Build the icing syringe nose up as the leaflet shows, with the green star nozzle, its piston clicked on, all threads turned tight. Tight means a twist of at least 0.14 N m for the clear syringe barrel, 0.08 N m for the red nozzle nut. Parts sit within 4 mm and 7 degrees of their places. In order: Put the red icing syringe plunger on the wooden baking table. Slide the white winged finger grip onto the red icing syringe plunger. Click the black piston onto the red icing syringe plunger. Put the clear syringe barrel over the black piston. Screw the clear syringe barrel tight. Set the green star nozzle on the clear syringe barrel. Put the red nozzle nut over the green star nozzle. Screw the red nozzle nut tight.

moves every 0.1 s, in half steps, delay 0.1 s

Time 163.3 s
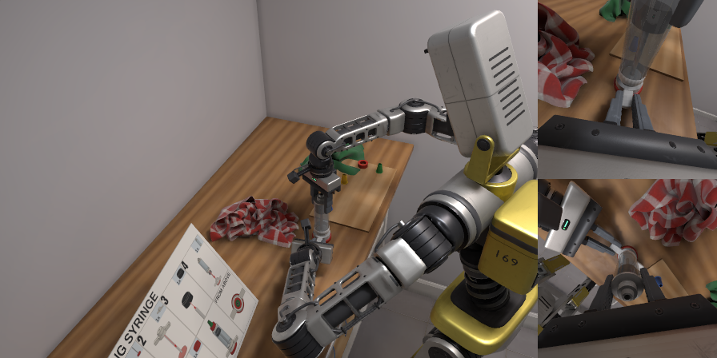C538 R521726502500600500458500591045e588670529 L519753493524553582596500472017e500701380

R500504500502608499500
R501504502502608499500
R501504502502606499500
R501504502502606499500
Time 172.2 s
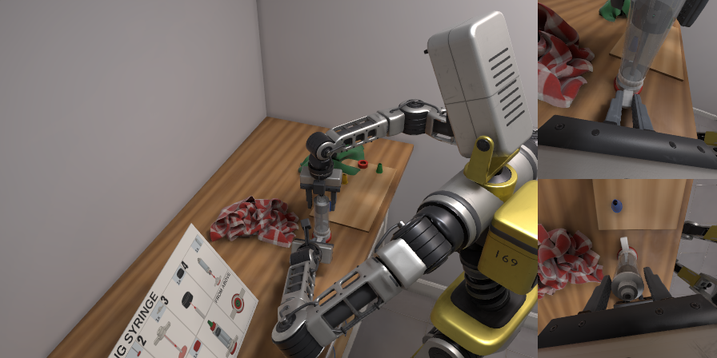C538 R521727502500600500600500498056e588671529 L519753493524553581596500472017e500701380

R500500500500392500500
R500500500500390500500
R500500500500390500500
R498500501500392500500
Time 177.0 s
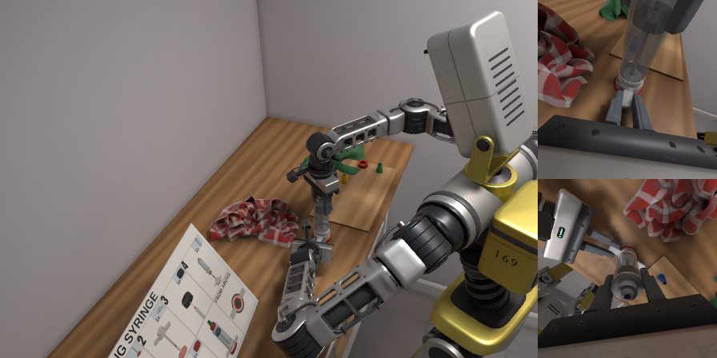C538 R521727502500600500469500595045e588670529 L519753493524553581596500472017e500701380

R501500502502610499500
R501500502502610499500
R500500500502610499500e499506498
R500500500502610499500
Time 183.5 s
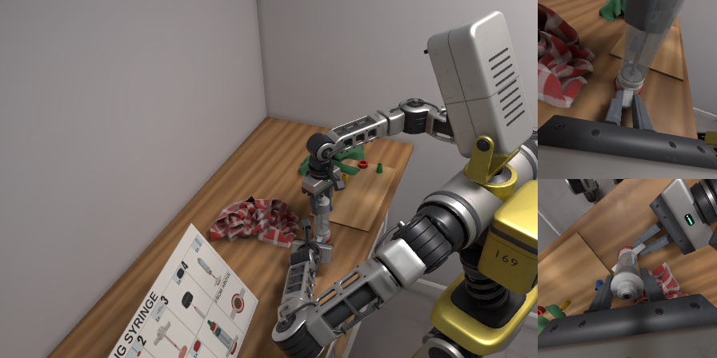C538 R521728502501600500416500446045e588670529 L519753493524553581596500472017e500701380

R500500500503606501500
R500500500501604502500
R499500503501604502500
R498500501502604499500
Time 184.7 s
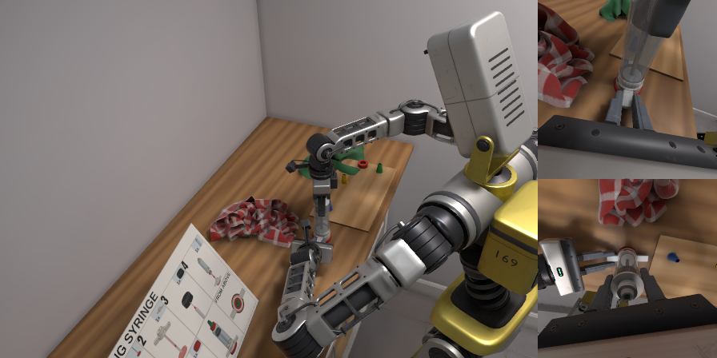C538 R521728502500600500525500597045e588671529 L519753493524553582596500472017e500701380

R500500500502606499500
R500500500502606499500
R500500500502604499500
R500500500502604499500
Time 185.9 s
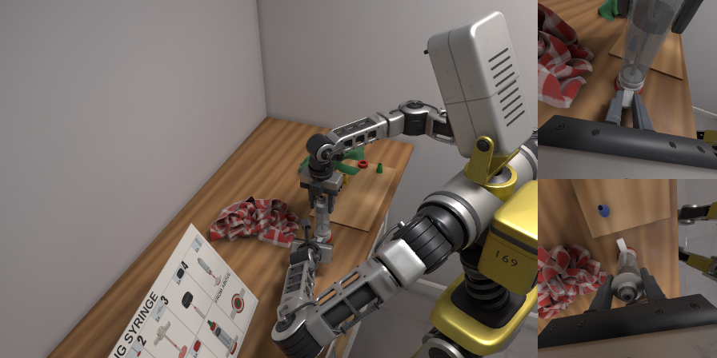C538 R522728502501600500589499454045e588671529 L519753493525553581596500471017e500701380

hold
R498500501501504502523
hold
hold
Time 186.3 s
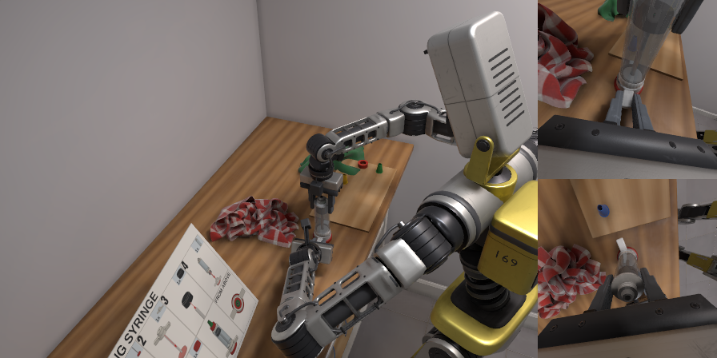C538 R522728502500600501588500453068e588671529 L519753493524553581596500471017e500701380

hold
hold
R500490500
R500476500
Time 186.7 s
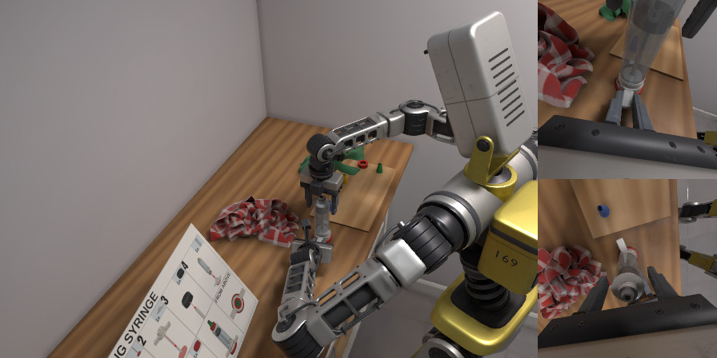C538 R522727502500600501588500453068e588671529 L519753493524553581596500472017e500701380

R498456501
R501444502
R509444511502496499500
R520456528504492500500
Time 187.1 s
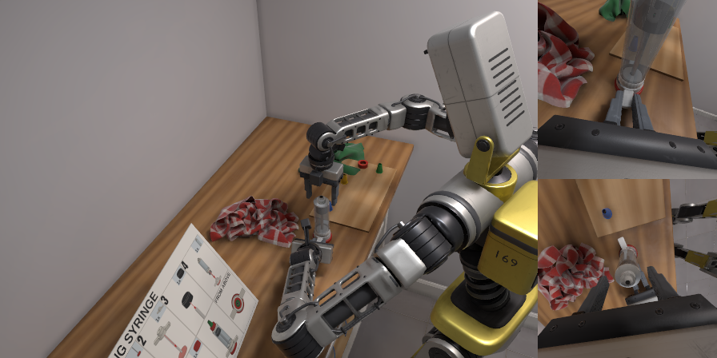C538 R522716503500600501589501454068e589665530 L519753493524553581596500472017e500701380

R537480550511486499500
R553502569515480498500
R560516581517478497500
R562522586517476497500
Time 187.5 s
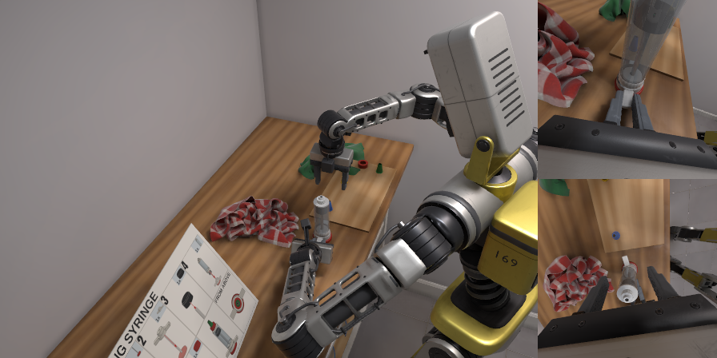C538 R533715517500599511594504466068e599663539 L519753493524553581596500472017e500701380

R562522586520476498500
R564522585520476498500
R564522585519476496500
R563524584517476497500
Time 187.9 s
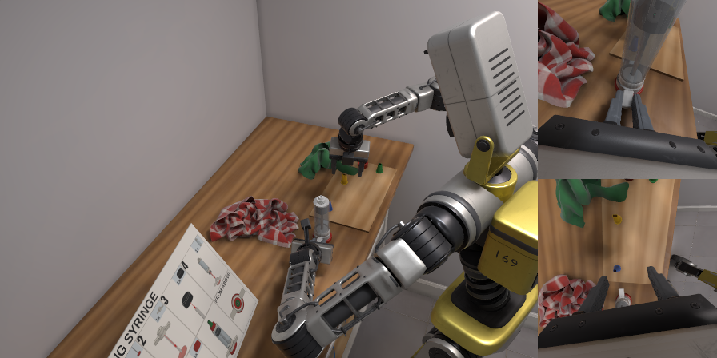C538 R547720536498597525599506485068e615663549 L519753493524553581596500472017e500701380

R561526585518476499500
R561526585520476498500
R561526585519476496500
R561528583519476496500
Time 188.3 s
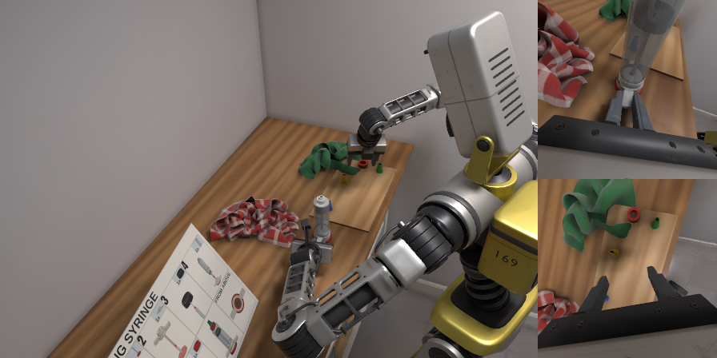C538 R560726555493592538600506505068e633665554 L519753493524553581596500472017e500701380

R561532580520476498500
R560534579518476499500
R554538575518476499500e575510499
R546540566518478499500e558510497
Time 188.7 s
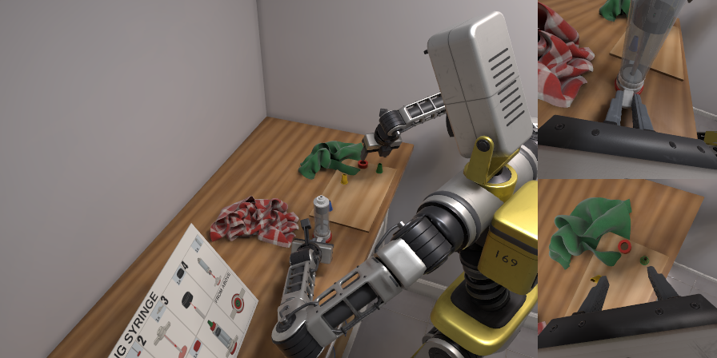C538 R573734572486586548597502524068e650668555 L519753493524553581596500472017e500701380

R533534546513484499500
R520526528506490499500
R510514513
hold
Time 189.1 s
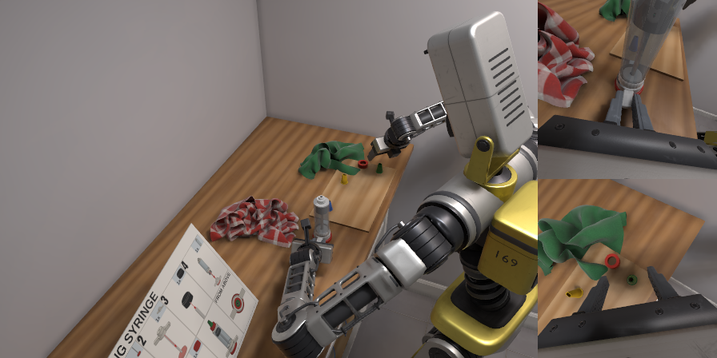C538 R578739579482583552594500533068e656670554 L519753493524553581596500472017e500701380

hold
R500510500
R500520500
R500532500502500499500
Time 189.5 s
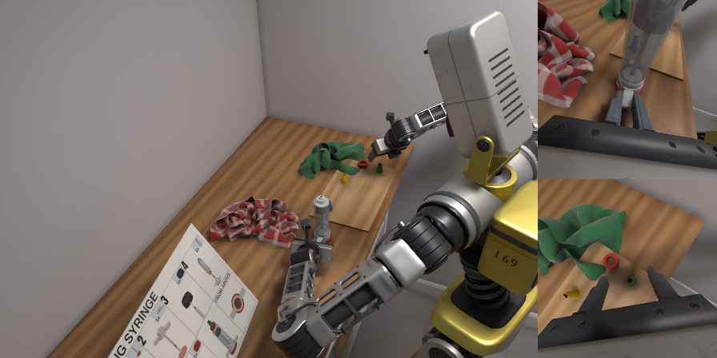C538 R578742579482583553595500532068e656671554 L519753493524553581596500472017e500701380

R499542498
R500542500
R501534502
R500524500
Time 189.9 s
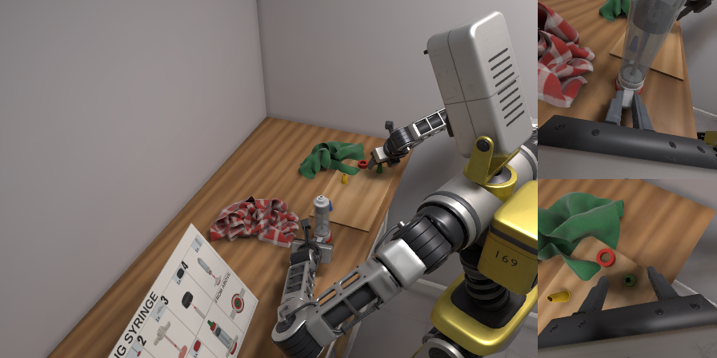C538 R578750579483583553595499532068e654675554 L519753493524553581596500472017e500701380

R499514498
hold
hold
R500500500500500500460
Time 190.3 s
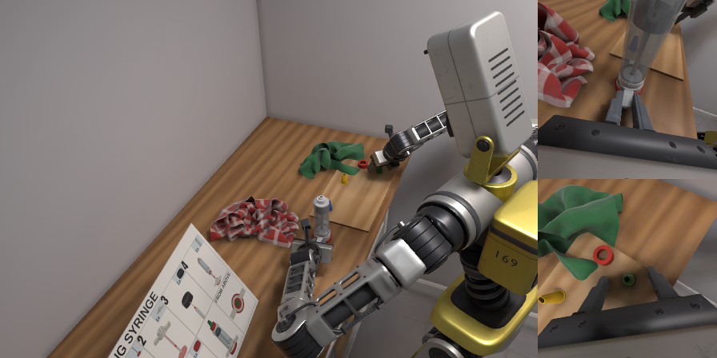C538 R578752579482583553595499532068e653676554 L519753493524553581596500472017e500701380

R500500500500500500460
R500500500500500500460
R500500500500500500488
hold
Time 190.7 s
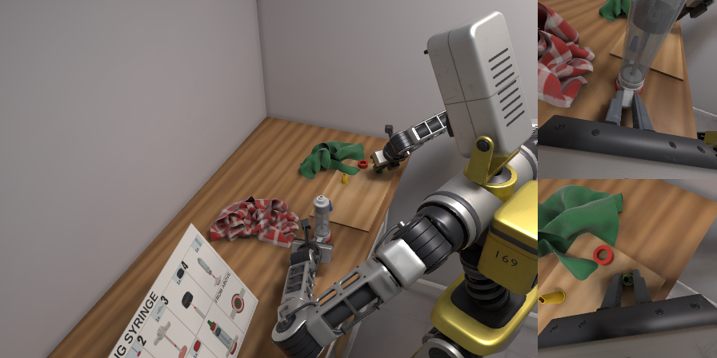C538 R578752579482583553595499532020e653676554 L519753493524553581596500472017e500701380

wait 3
R499488498500498500500
R495476491500496500500
R483460478500490500500e501478502
R472448463500484500500e499472503
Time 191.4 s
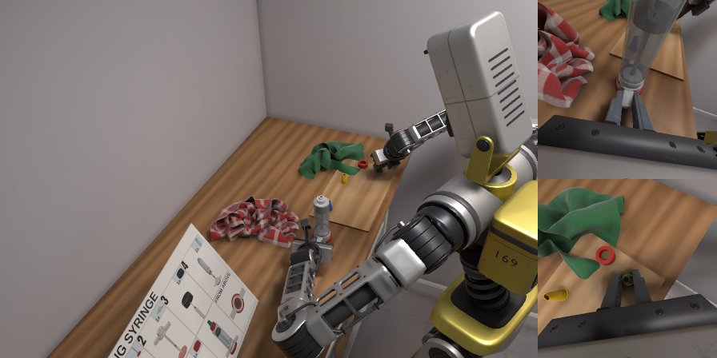C538 R578748578481583552594499535020e654673554 L519753493524553581596500472017e500701380

R462444445500478500500e488474502
R454448430500474500500e481478504
R448450424498472501500e473480501
R447454422500472500500e463480503
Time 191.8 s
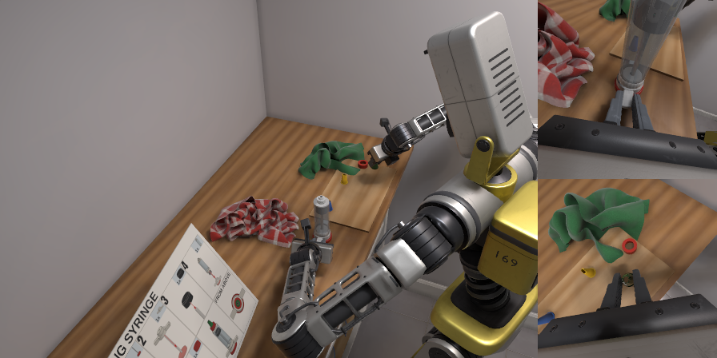C538 R567735562470583547585500553020e650668555 L519753493524553581596500472017e500701380

R449458421500472500500e456482499
R448458419500472500500e451480498
R448460417499472498500e448480497
R447460418498472501500e447476495
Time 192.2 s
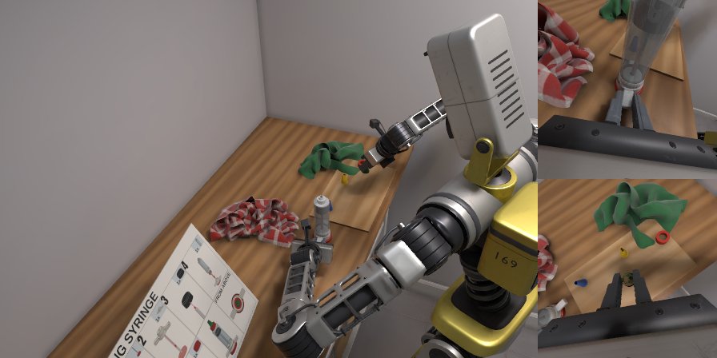C538 R557727547462583542573499568020e639664555 L519753493524553581596500472017e500701380

R447464418498472501500
R447464418500472500500
R447464418500472500500
R447462418498472501500e437474478
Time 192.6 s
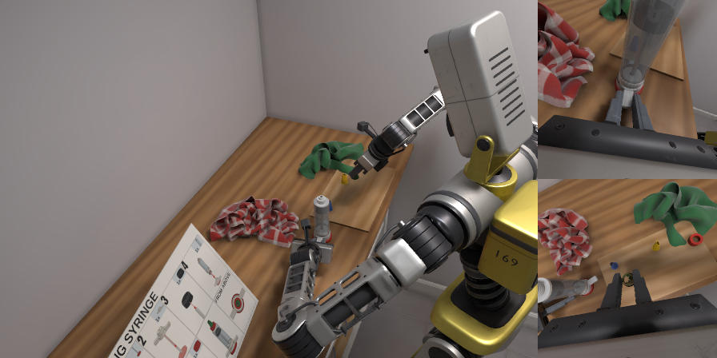C538 R546718528455583532557499582020e626660552 L519753493524553581596500472017e500701380

R447464418498472501500
R448466417500472500500
R450466420500474500500
R455470429500476500500
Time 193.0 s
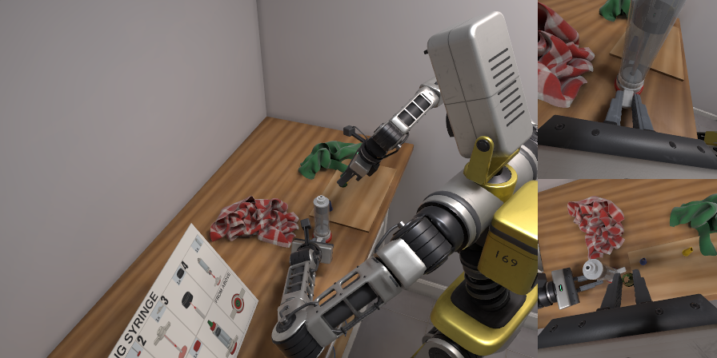C538 R534711510449583522539499592020e612655547 L519753493524553581596500472017e500701380

R466478448498482501500
R479486466498490501500
R490494483500494500500
R497498495
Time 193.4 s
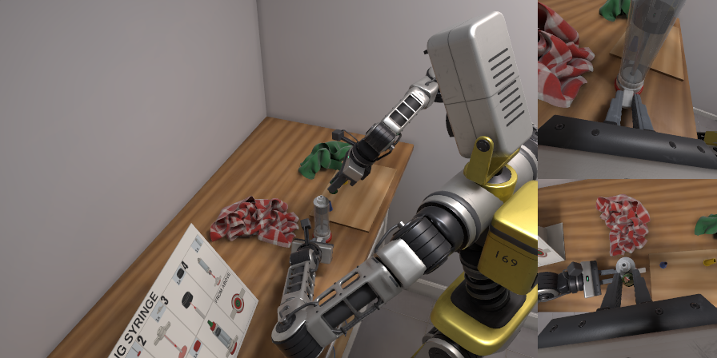C538 R528706500447583516528500596020e607654543 L519753493524553581596500472017e500701380

hold
hold
hold
R490502503
R481506506
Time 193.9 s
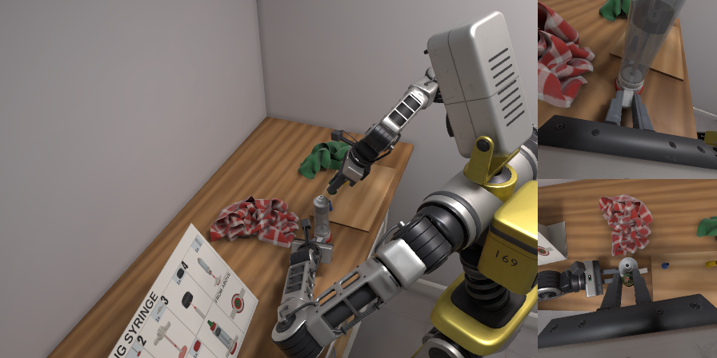C538 R527706500447583515527500596020e606654543 L519753493524553581596500472017e500701380

R473510509501500502500
R468514509
R473518506e486504492
R484522504
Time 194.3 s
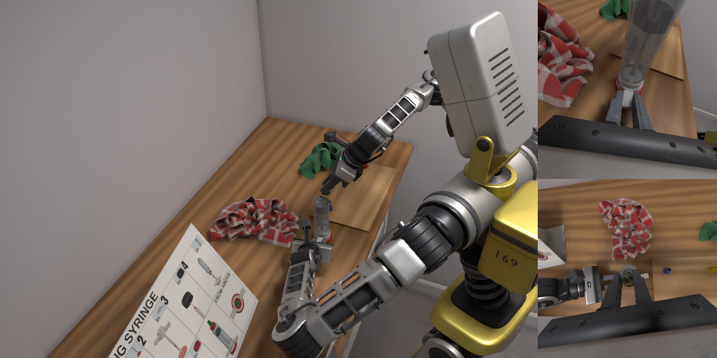C538 R521709501446583516527500596020e603656541 L519753493524553581596500472017e500701380

R492520502
R500520500
R500514500
R500508500
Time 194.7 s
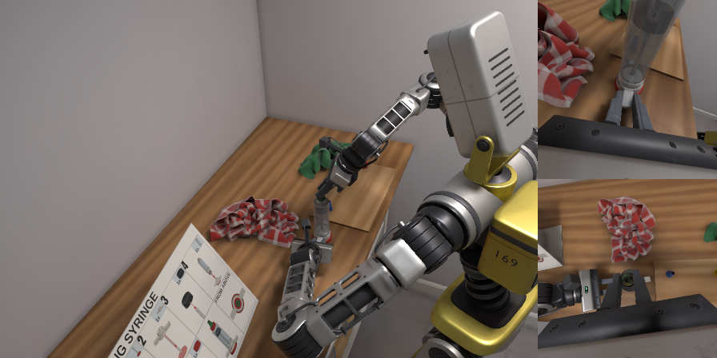C538 R520713502446583516527499596020e602658541 L519753493524553581596500472017e500701380

R500504500
hold
hold
R500502500500500500522
hold
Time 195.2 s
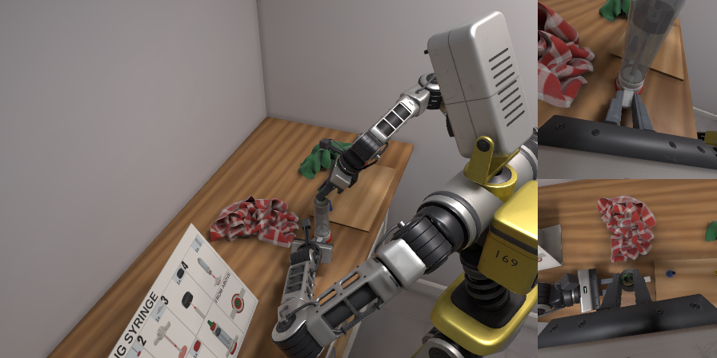C538 R520714502446583516527500596020e603658541 L519753493524553581596500472017e500701380

hold
hold
R502494499
R506484499
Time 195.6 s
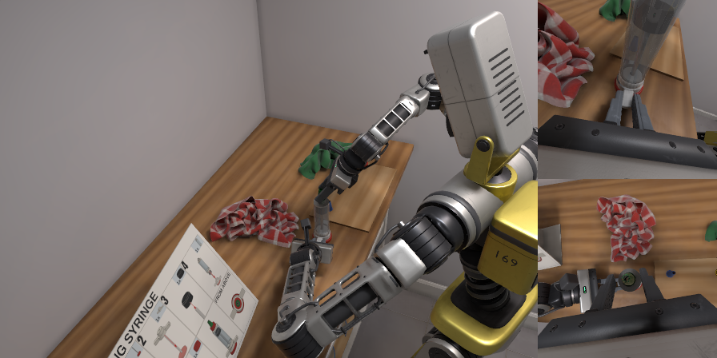C538 R520714502446583516527500596042e603658541 L519753493524553581596500472017e500701380

R518472499501498497500
R535462501502492495500
R553464516502484492512
R568480535505476488500
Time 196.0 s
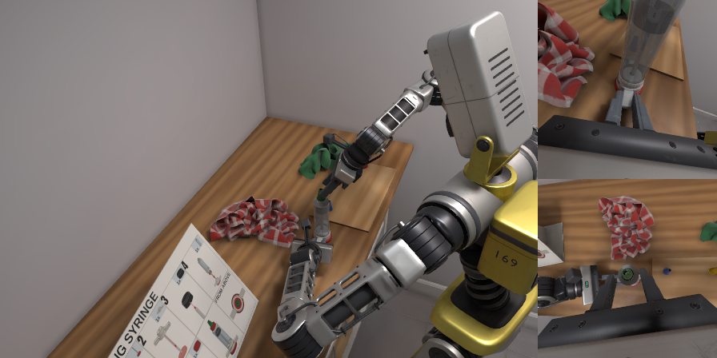C538 R526707502447584514523498597042e609653544 L519753493524553581596500472017e500701380

R574500555506470485500
R571516568505466484500
R565524578504466482500
R561530583505468481500e581514521
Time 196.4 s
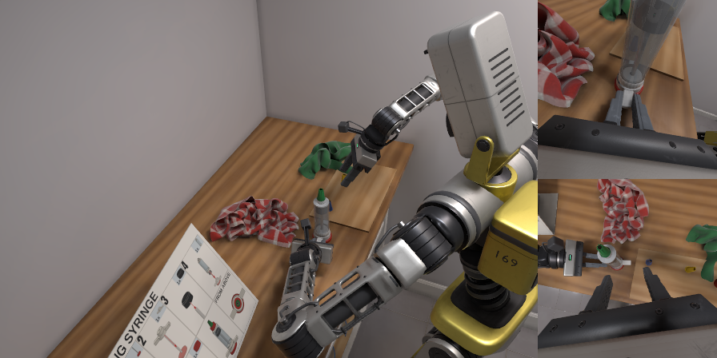C538 R541708515454589506500493600054e629656552 L519753493524553581596500472017e500701380

R555532586506466483500e572514514
R550534589507466484500e560520510
R548538590506466483500e550520507
R546538589506466483500e539516503
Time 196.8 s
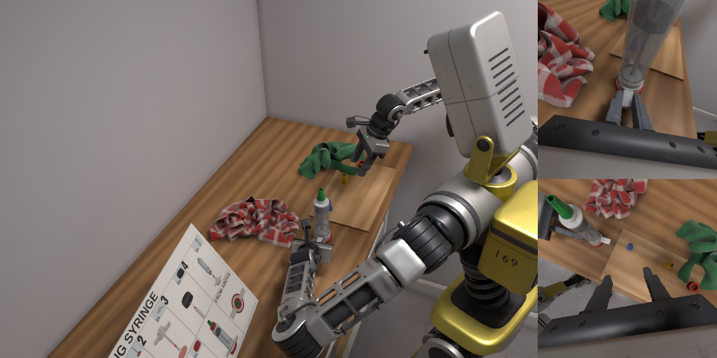C538 R553715534465594500474490596054e642659555 L519753493524553581596500472017e500701380

R542538591506466483500
R540540592506466483500
R536542592507466484500
R533544591507466484500
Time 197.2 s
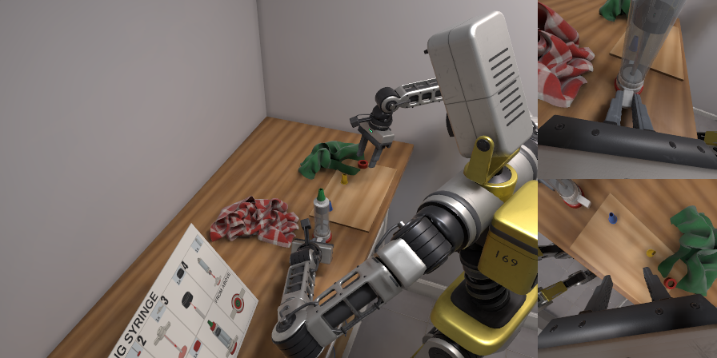C538 R562724554478597497449491586054e646663555 L519753493524553581596500472017e500701380

R527546593506466483500
R520548592506466483500
R511550588507468484500
R500550582507468484500
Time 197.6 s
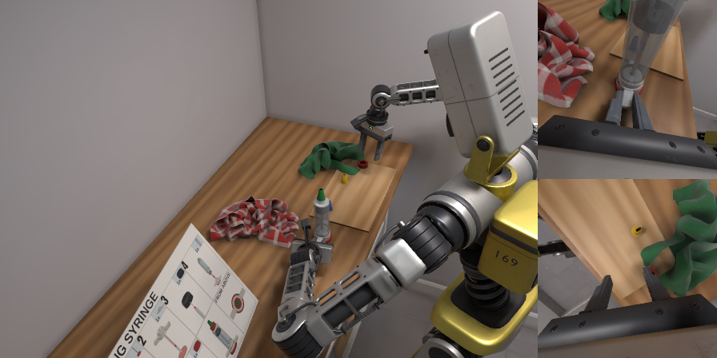C538 R568734574491600497428496570054e639668555 L519753493524553581596500472017e500701380

R489544566507472487500
R485530543505482493500
R488516523504490495500
R493506508
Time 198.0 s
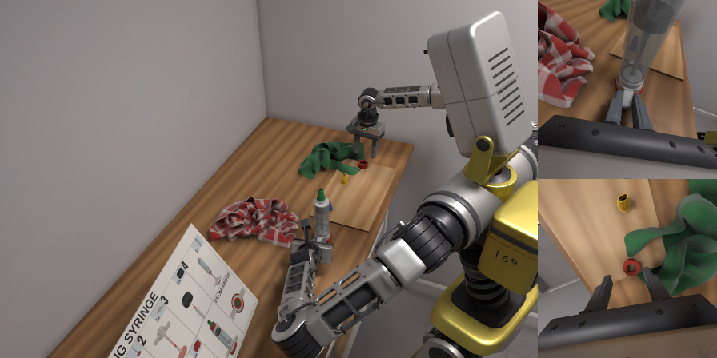C538 R566742587500600499417500556054e628673553 L519753493524553581596500472017e500701380

hold
R498500501
hold
hold
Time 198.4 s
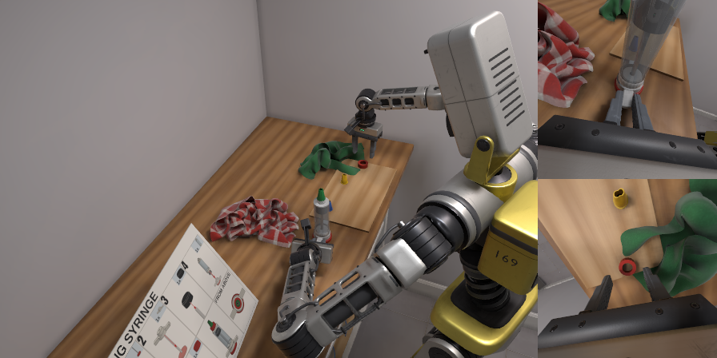C538 R566743587500600500417500556054e627673553 L519753493524553581596500472017e500701380

R500514500
R500532500
R501546502
R499552503
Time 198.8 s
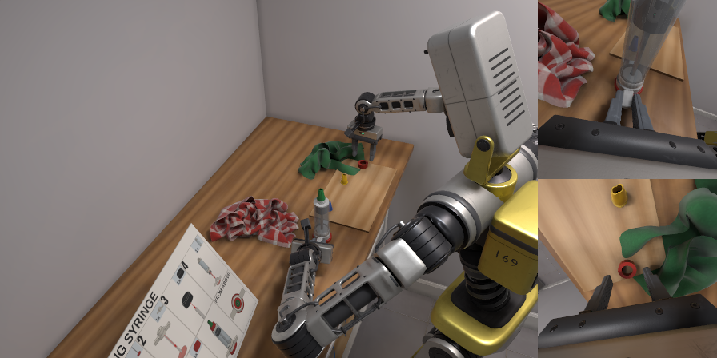C538 R566749588500600500417500556054e626676553 L519753493524553581596500472017e500701380

R500540500
R499522498
R500508500
hold
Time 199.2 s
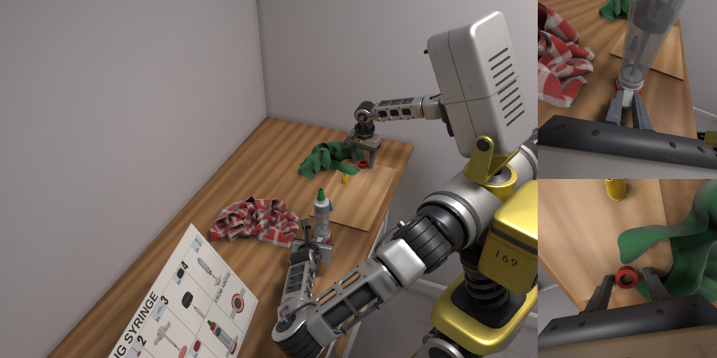C538 R566755588500600500417500556054e625679552 L519753493524553581596500472017e500701380

hold
R500500500500500500473
hold
hold
hold
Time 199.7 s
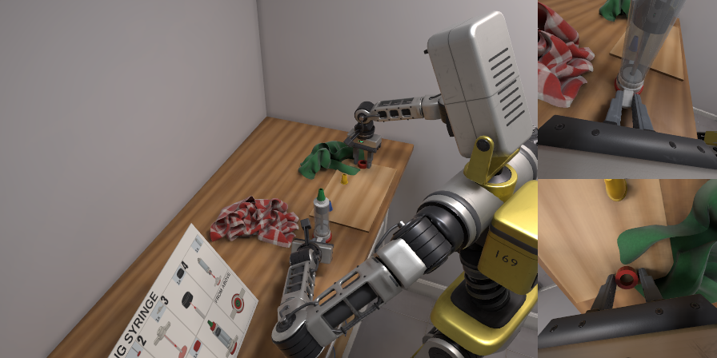C538 R566755588500600500417500555035e625679552 L519753493524553581596500472017e500701380

hold
hold
R499486498500496500500
R498470497500492500500
R494444490500484500500
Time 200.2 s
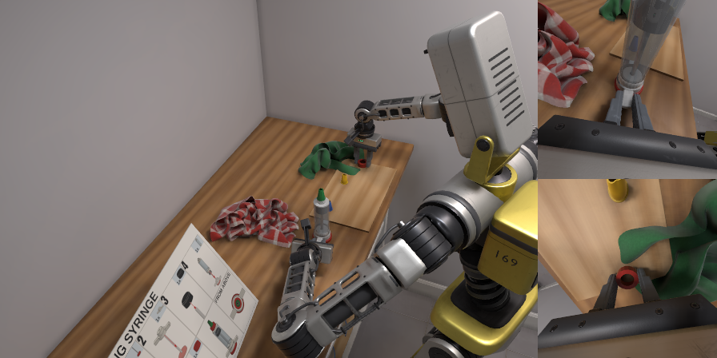C538 R565752587500600500415500553035e625677552 L519753493524553581596500472017e500701380

R490426478500476500500
R482416464500468500500
R475416452497464499500e503452501 Le500500500
R469422442497462499500
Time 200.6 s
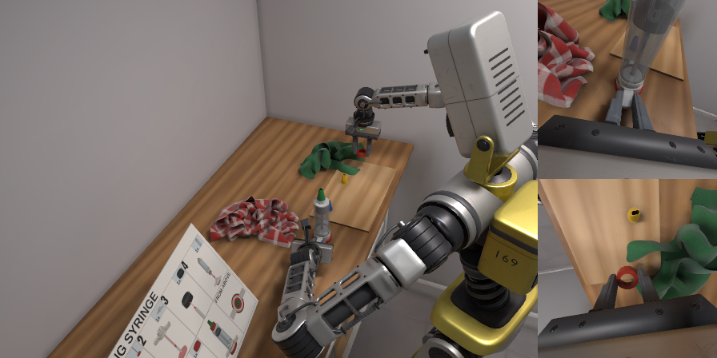C538 R562734580500600500405500532035e628668553 L519753493524553581596500472017e500701380

R464430433499462498500
R461438426500462500500
R458444421500462500500
R458450418499462498500
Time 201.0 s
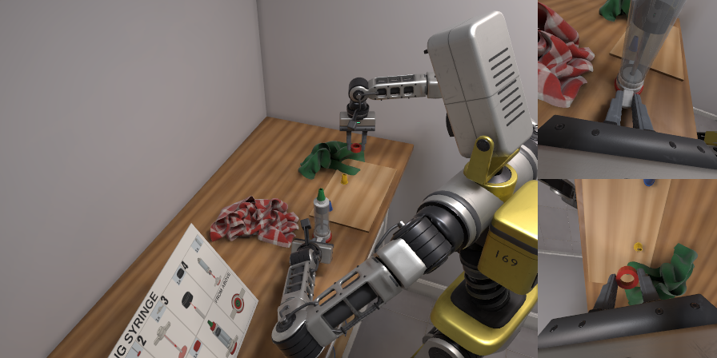C538 R553720564500600501400500504035e624660552 L519753493524553581596500472017e500701380

R456454417497462499500
R455458415498464501500
R455462413500464500500
R455464413500462500500
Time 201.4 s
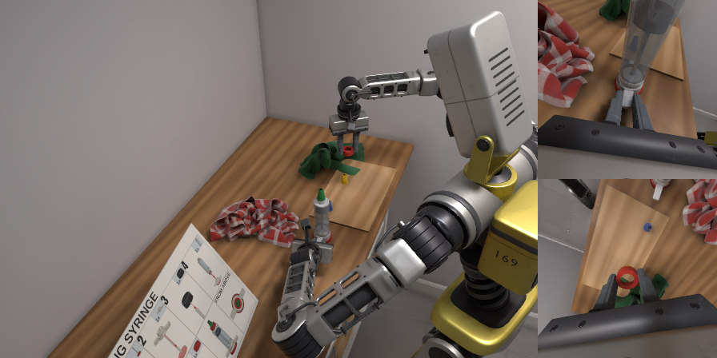C538 R544710545500600500403500475035e616656548 L519753493524553581596500472017e500701380

R454468411498462501500e449478471
R453474409498462501500
R452476410500462500500
R452480410500462500500
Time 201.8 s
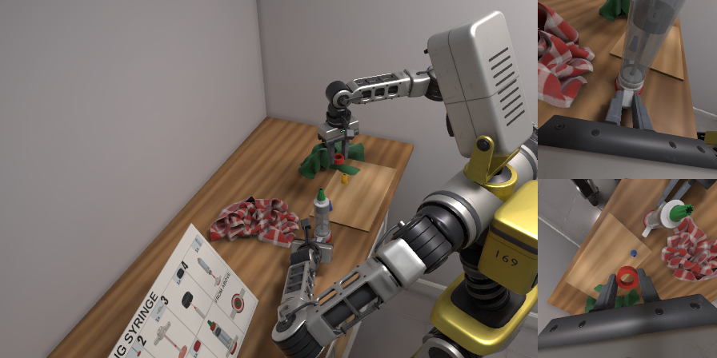C538 R533704525500600500415500448035e604652541 L519753493524553581596500472017e500701380

R453486409500462500500
R455496413498464501500
R458504421498468501500
R470512443500474500500
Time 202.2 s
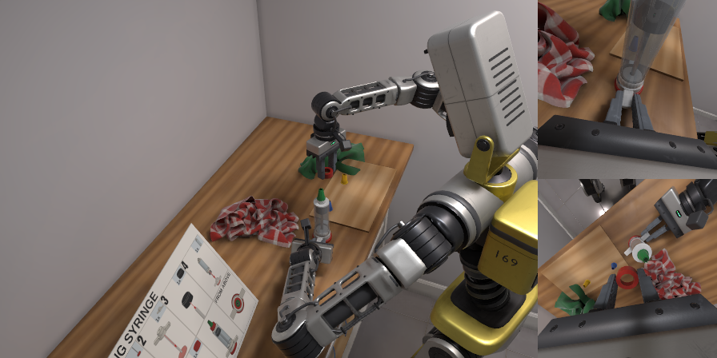C538 R524703506500600500432500427035e591652530 L519753493524553581596500472017e500701380

R482514464501484502500
R491508484499492503500
hold
hold
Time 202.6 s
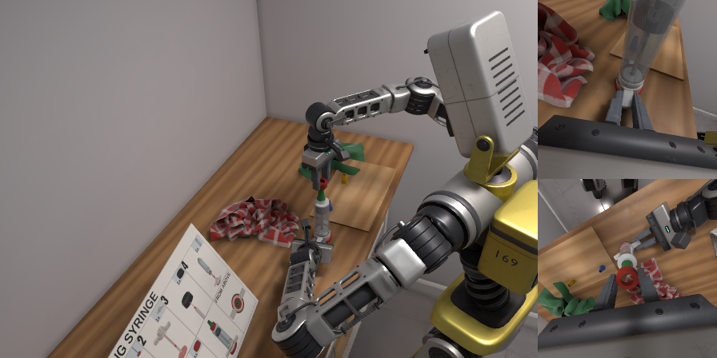C538 R521704501500600500438500422035e589653527 L519753493524553581596500472017e500701380

hold
R501506502
R501512502
R501522502
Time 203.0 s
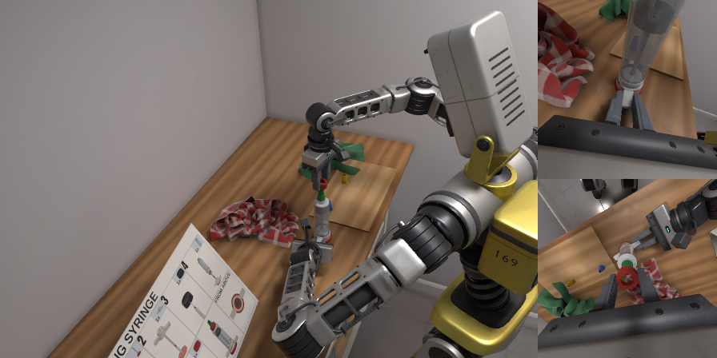C538 R521706502500600500438499422035e589654528 L519753493524553581596500472017e500701380

R501530502
R501538502
R500538500
R500532500
